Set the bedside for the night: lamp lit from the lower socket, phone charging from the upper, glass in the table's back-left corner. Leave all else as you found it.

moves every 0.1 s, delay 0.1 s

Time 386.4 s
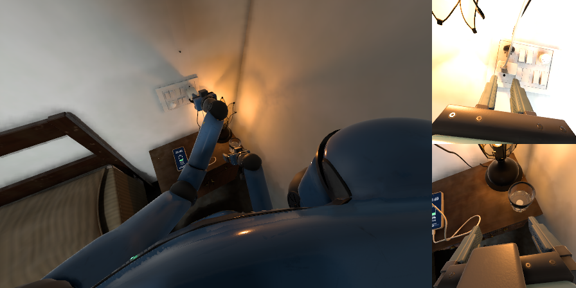C556 R525673350480577561595500530094e552648238 L478611394459537584410500456028e472629282

L467520462495500498508
L460528461494499498500
L459530461494499497503
L460529461494500497500
L460529460494500497504
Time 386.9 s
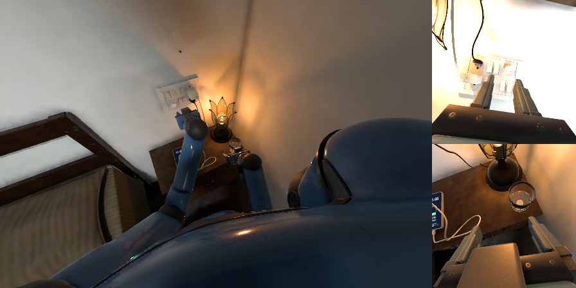C556 R525673350480577561595500530094e552648238 L459625373462547579410500456039e459643264

L460529460494499497500
L460529460494499497503
L460529461494500498500
L461528461494500498503
L461528461494500497500
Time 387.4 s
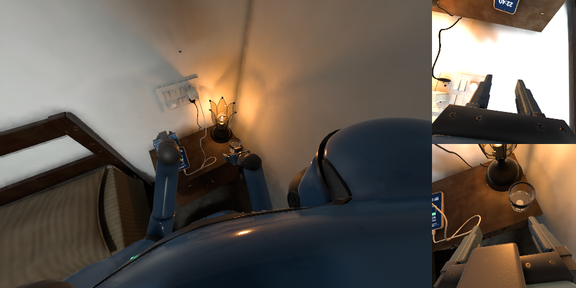C556 R525673350480577561595500530094e552648238 L437641351465558574410500457049e448651242

R501500501 L461528461494500497504
R503502509 L462528461494499497500
R506505517 L462528460494499497503
R510507525 L461528461494500498500
R512509529 L462527461494500498503
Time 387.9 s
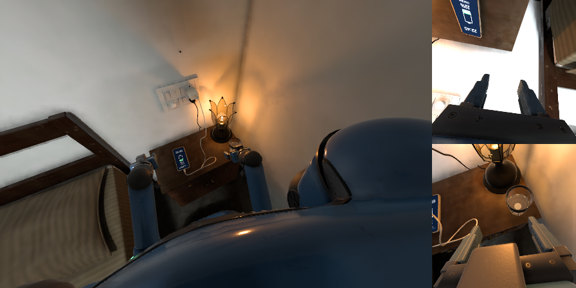C556 R528675357480577561595500530094e550649244 L415656330468568567410500457056e447652220

R512510531 L464526463494500498500
R512509529 L467523467495500498500
R510506523500501499500 L475518474496499498500
R507504516 L484512483497499499500
R503502508 L492506492
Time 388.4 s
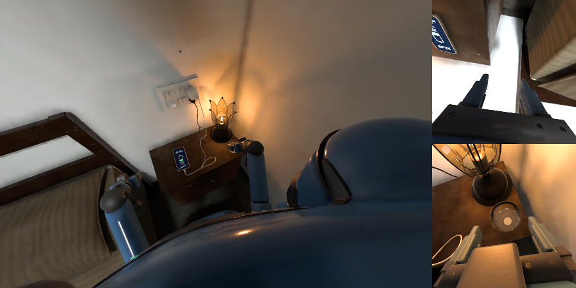C556 R534679370481577561596500529094e547652257 L399667314471574561410500457059e454650213

hold
R500500500
hold
R500501501
R498507506
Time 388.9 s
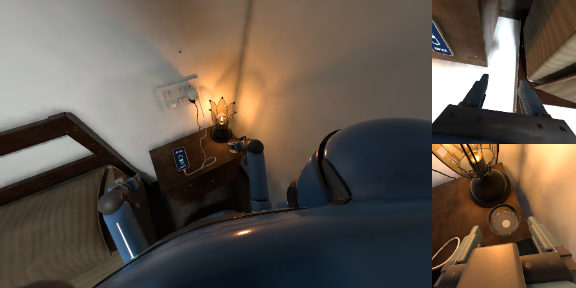C556 R534679371481577561596500529094e547652257 L399668313471574560410500457059e454650213

R497513511
R496516514 L500500500
R495518515
R496519512
R497518508
